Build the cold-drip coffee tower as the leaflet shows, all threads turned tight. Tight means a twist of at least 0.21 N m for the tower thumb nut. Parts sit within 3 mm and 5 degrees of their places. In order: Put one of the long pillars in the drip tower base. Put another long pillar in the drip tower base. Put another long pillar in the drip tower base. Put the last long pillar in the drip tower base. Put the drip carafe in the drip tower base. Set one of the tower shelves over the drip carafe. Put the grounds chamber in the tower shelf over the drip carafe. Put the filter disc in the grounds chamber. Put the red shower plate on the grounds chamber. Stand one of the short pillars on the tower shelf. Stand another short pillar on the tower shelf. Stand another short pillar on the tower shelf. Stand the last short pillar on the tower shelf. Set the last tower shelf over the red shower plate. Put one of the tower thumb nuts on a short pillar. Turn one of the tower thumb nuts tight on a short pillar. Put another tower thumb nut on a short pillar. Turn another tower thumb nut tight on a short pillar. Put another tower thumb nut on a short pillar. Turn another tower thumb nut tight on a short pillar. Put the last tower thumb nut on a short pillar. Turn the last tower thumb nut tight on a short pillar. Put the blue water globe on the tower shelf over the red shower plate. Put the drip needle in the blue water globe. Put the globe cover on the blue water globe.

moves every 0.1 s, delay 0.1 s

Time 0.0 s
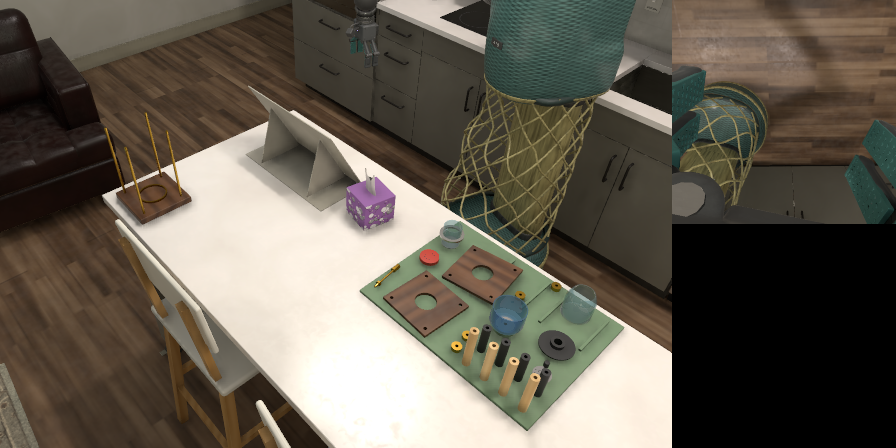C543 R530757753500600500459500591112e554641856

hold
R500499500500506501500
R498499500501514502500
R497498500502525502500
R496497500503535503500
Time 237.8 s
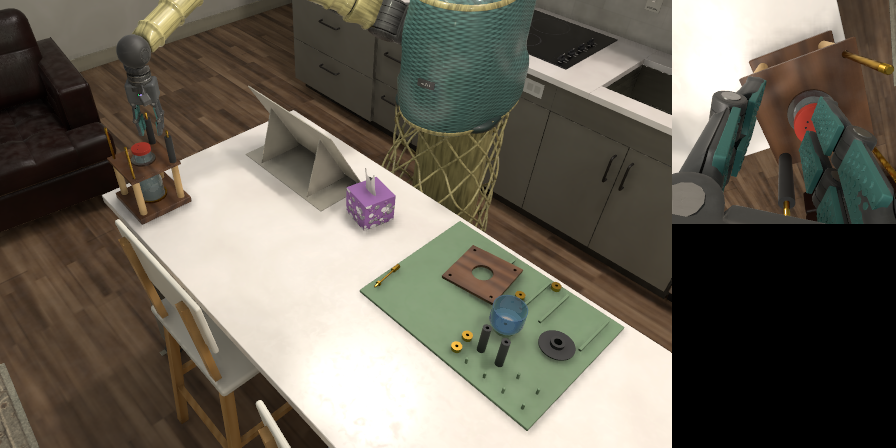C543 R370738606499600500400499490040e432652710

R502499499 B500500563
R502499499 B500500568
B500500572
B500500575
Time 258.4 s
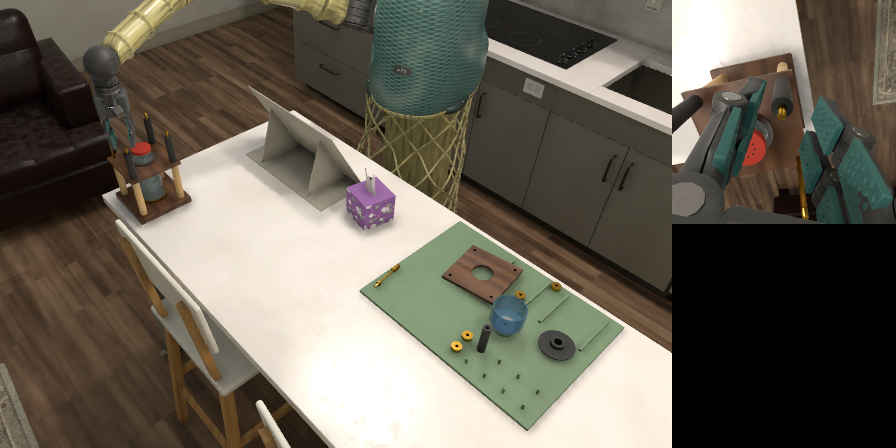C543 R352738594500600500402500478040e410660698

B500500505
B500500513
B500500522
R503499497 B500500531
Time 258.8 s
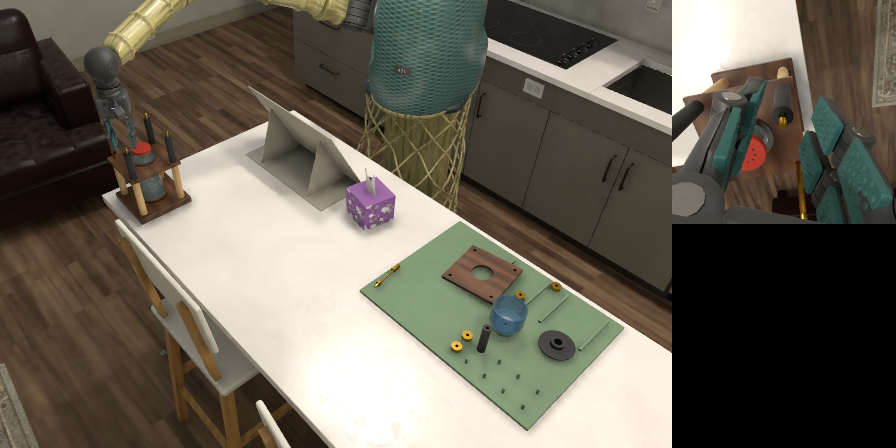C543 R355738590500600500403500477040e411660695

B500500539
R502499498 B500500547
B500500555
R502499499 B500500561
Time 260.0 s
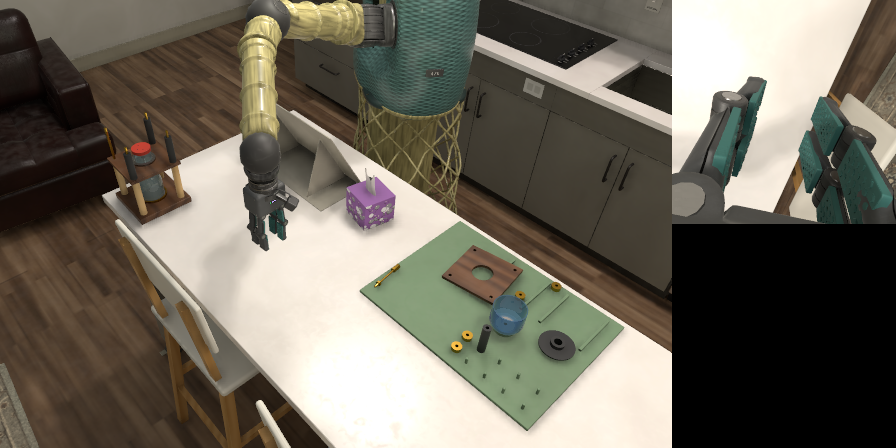C543 R471738493500600500430500428040e462660612

B500500575
B500500571
B501500567
B501500562
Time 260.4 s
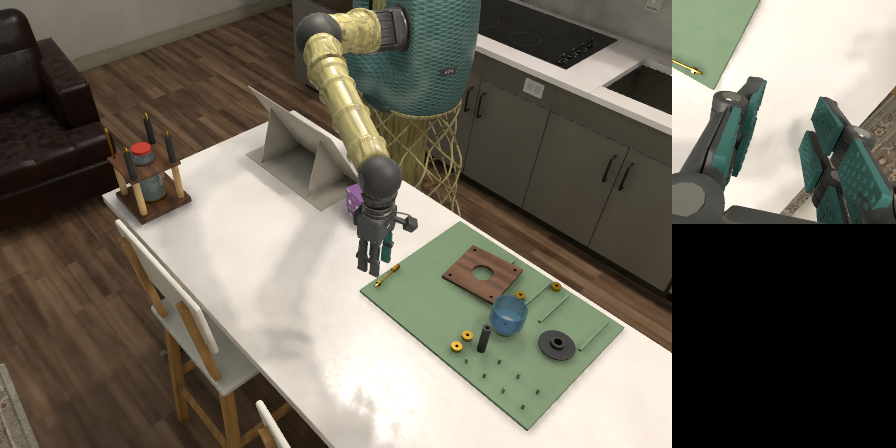C543 R531738475500600500449500414040e495660588

R499499501 B500500555
B500500548
B500500540
R499499501 B500500531
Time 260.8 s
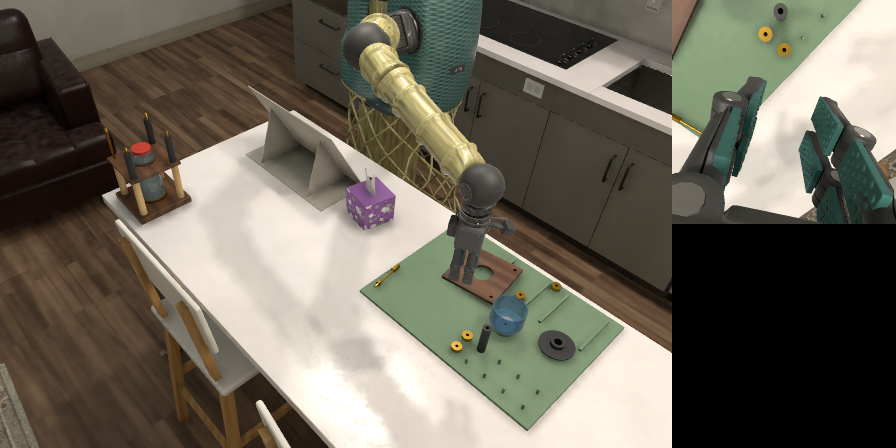C543 R577738470500600500464500407040e522660576

B500500523
R498499501 B500500514
R497499501
hold
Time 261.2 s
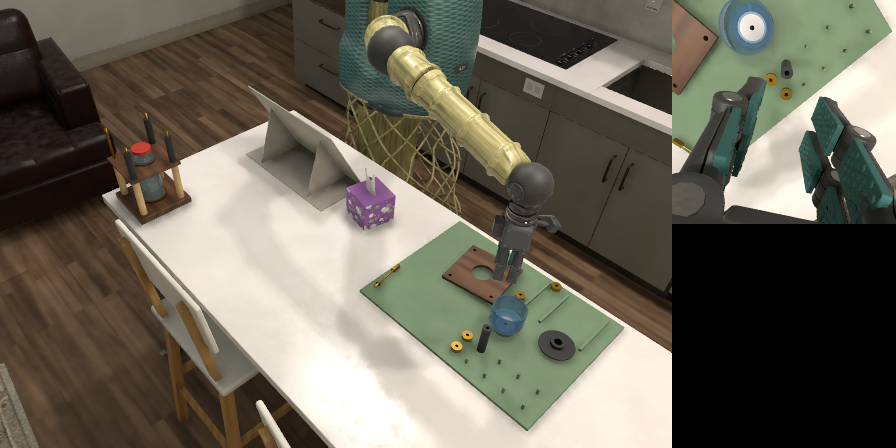C543 R597738471500600500471500404040e534660572

hold
hold
hold
hold
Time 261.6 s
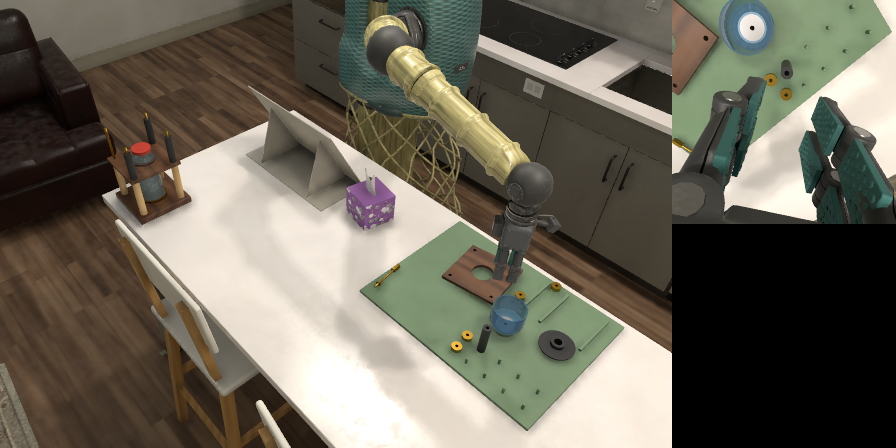C543 R596738471500600500471500404040e534660572

hold
R499513500
R498530500
R497547499500499500500
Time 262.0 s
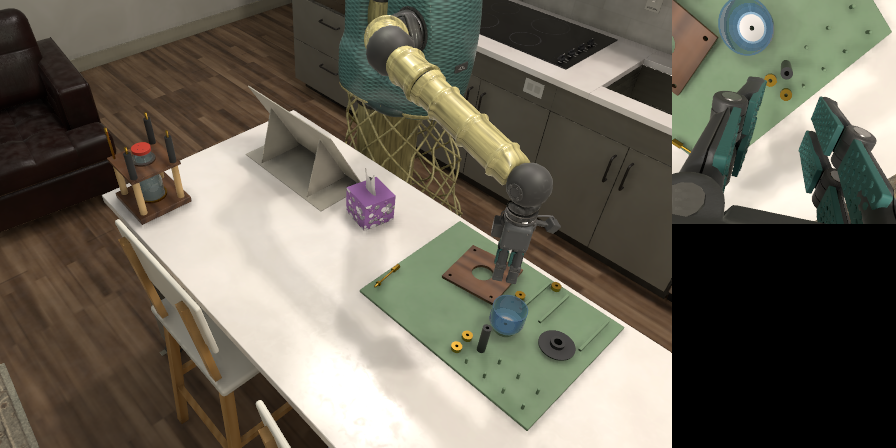C543 R596740471500600500471500404040e534660572

R495557498500498500500
R495558498
R496551499499499500500
R498537500499499500500
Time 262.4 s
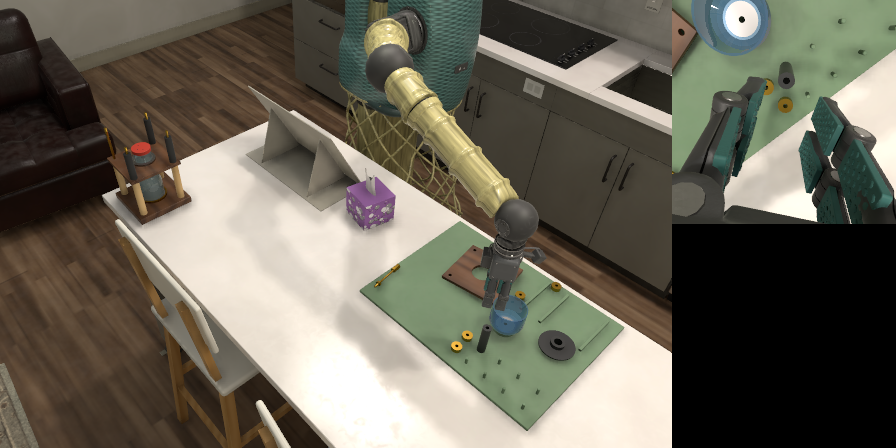C543 R594764470500600501473501404040e533671568

R498523501
R499510501
hold
hold
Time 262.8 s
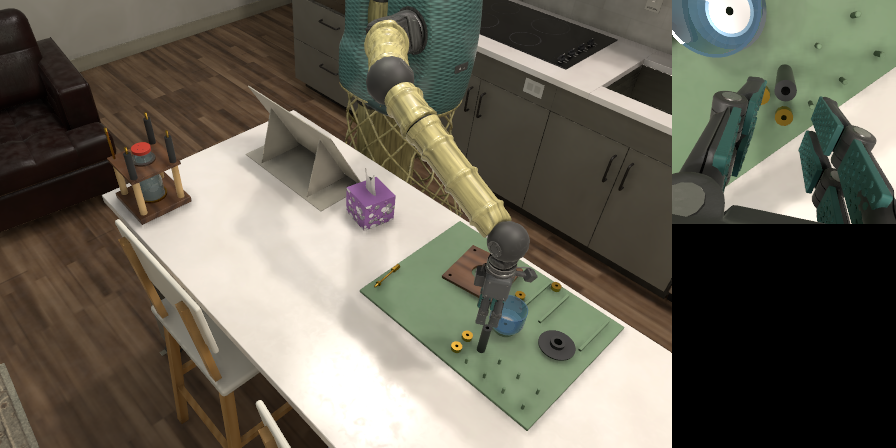C543 R593776470500600500474500403040e534676567

hold
hold
hold
R501499501
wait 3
R502506500
R503514500
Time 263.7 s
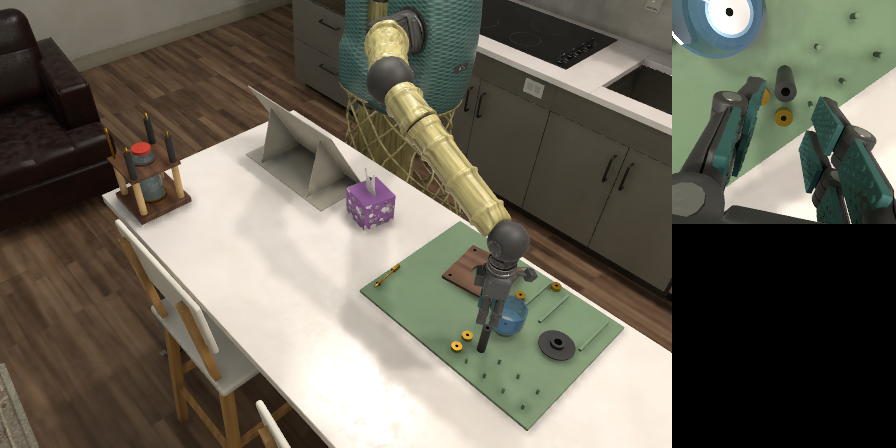C543 R593776470500600500474500403040e534676567

R504522500
R505527500
R504526500
R502522500
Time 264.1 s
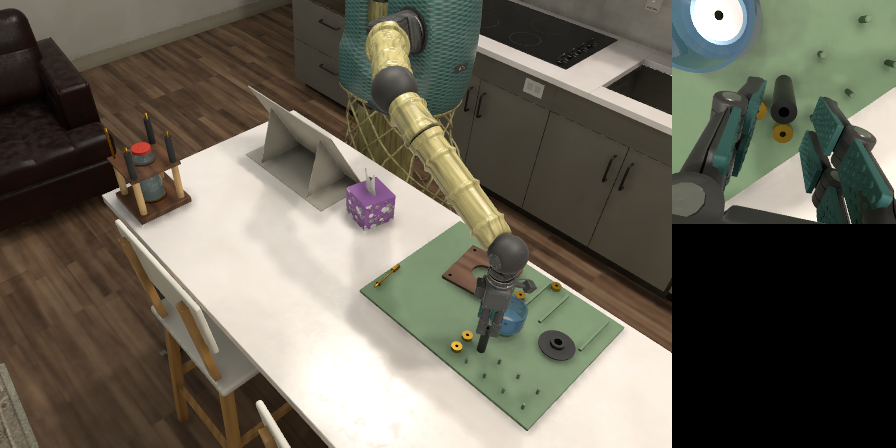C543 R595786470500600500474500403040e537681566

R501516501
R500511501
R500504501
R500501501
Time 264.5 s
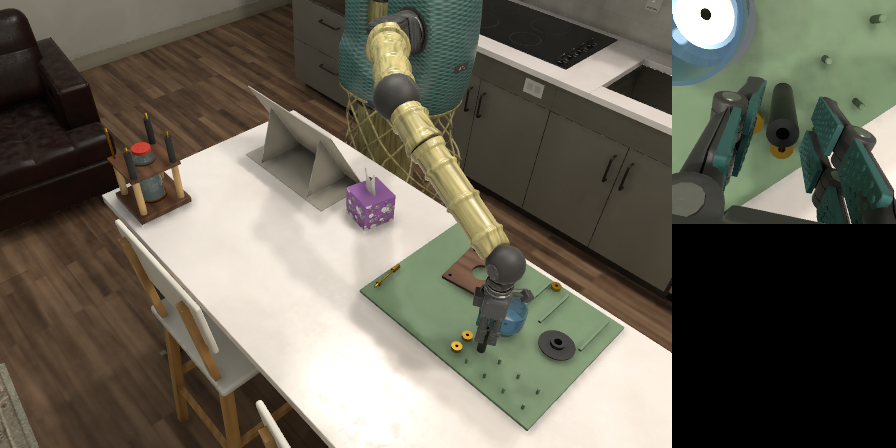C543 R595793469500600500474500403040e539686565

hold
R501499501500500500460
R501499501
hold
hold
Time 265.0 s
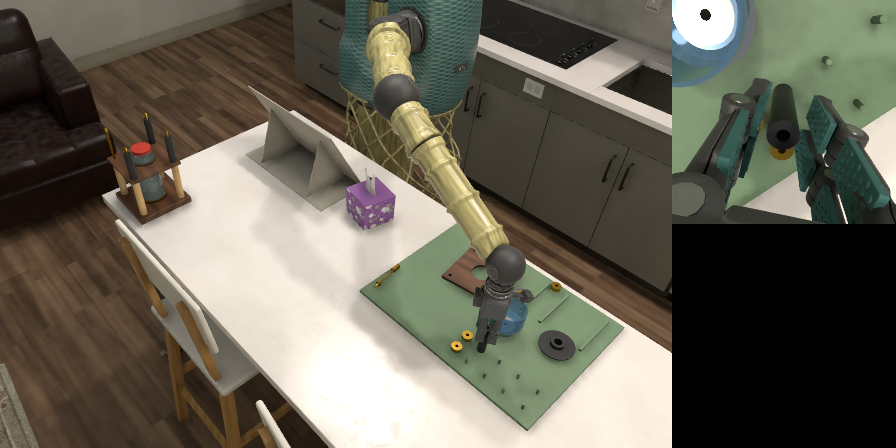C543 R595793470500600500474500403021e539686565

hold
hold
R500487501
R500473501
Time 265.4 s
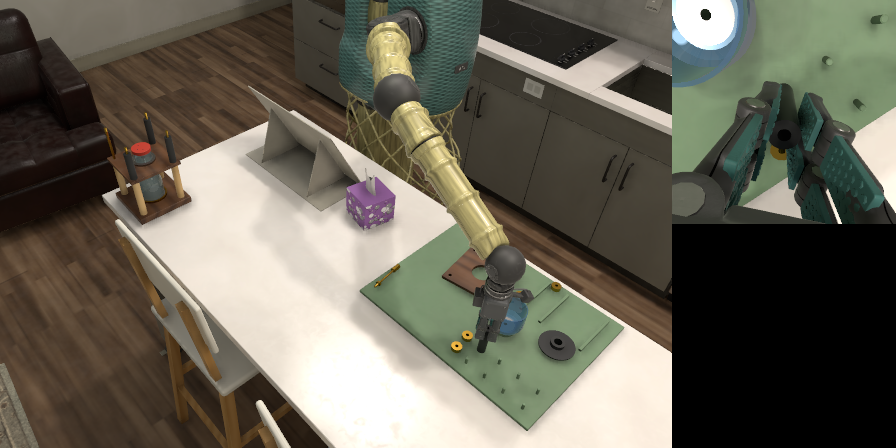C543 R595793470500600500474500403017e538686565

R500460502
R500453503
R499445504499499500500
R498441505499498501500
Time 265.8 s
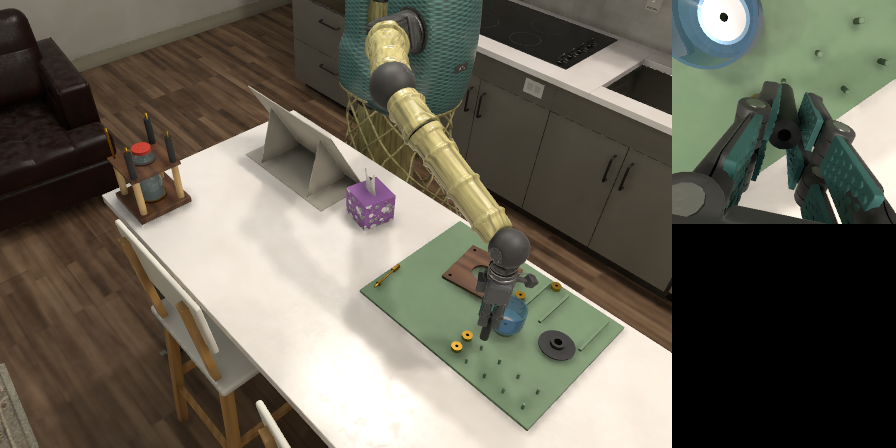C543 R595778470500600500474500403017e535678566

R497439506499499501500
R497439506499499501500
R498438506499499501500
R498439505499499501500
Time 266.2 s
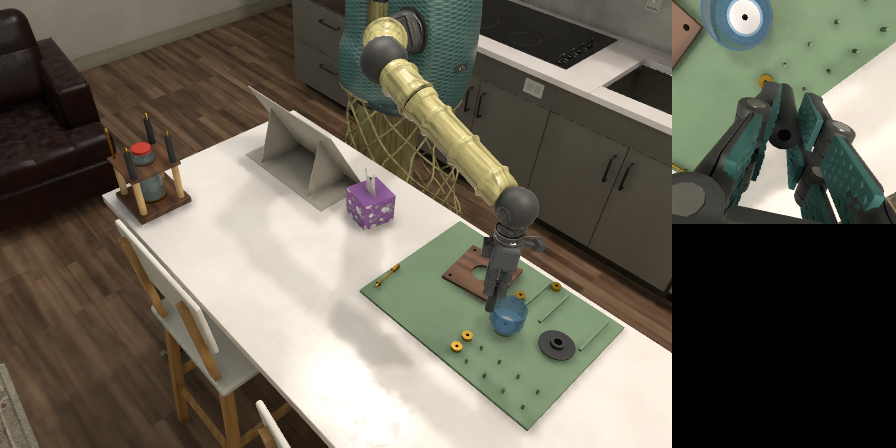C543 R594751472499600497476497403017e529664571

R498445505499499500500
R499452504499499500500
R499465503
R500477502e503488505
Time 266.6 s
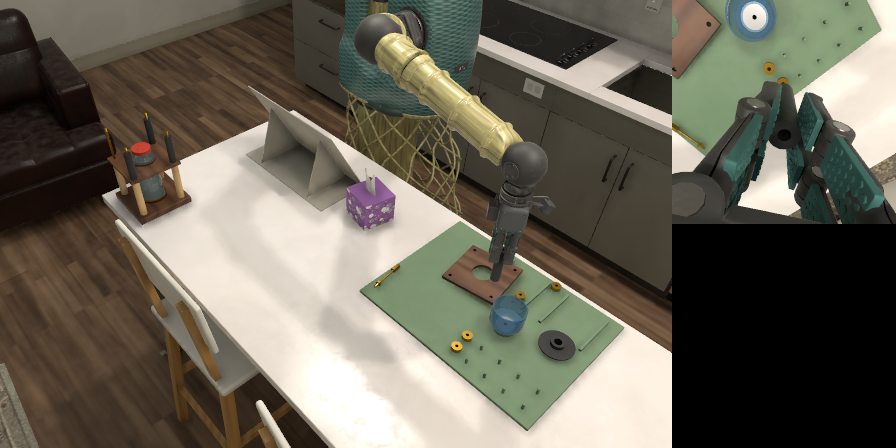C543 R593727474499600495477495403017e526653576

R500490501e503493503
R501496501e501498501
hold
hold
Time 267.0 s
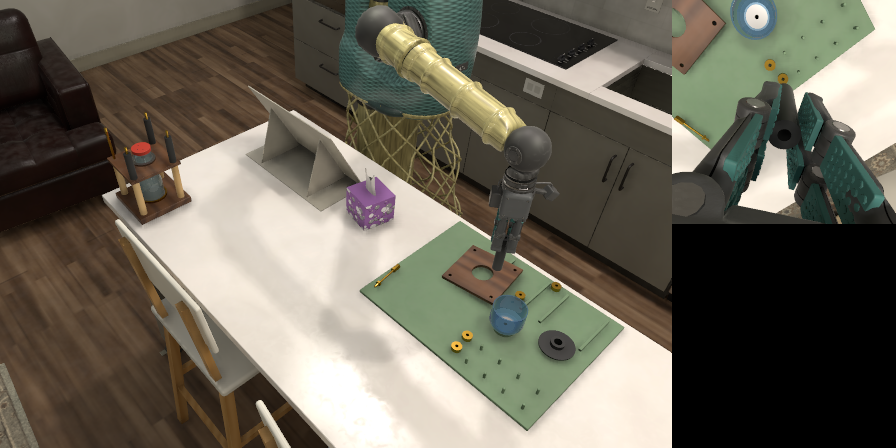C543 R592721474499600495478495403017e527650577

hold
hold
hold
R501500502
hold
